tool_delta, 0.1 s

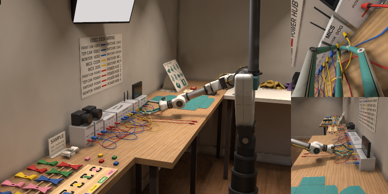R -32 678 2519, -95 26 17, 26 96 -5, 8, tips 0 -16 200, 6 2 199, -8 1 201. Base. Camera 717, 0 22 98, 100 0 0

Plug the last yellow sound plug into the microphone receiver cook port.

R500500503500500500492t500506498i495493497m504496498 B500500500
